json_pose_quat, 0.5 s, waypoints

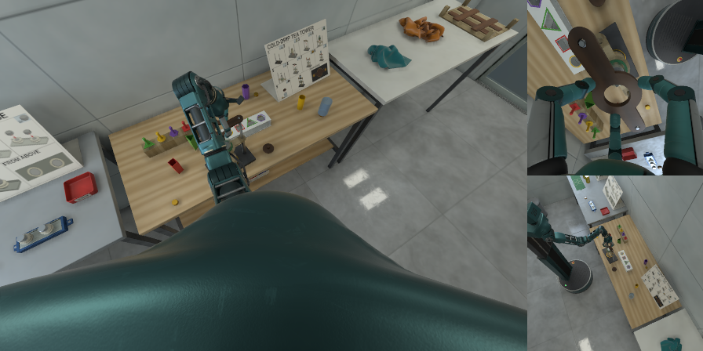R 573 197 285, 0 0 -100, -94 35 0, 72, tips 0 -42 152, 40 23 152, -39 22 152. Base. Camera 91 4 883, 43 2 -90, 6 -100 0
{"arm": {"position": [0.573, 0.197, 0.285], "rotation": [0.000, 0.572, -0.820, 0.001], "gripper": 0.072, "thumb": [0.000, -0.042, 0.152], "index": [0.040, 0.023, 0.152], "middle": [-0.039, 0.022, 0.152]}, "base": [0.000, 0.000, 0.000]}

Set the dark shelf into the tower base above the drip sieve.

{"arm": {"position": [0.573, 0.197, 0.277], "rotation": [0.000, 0.573, -0.820, 0.001], "gripper": 0.059, "thumb": [0.000, -0.043, 0.152], "index": [0.040, 0.023, 0.153], "middle": [-0.039, 0.022, 0.153]}}
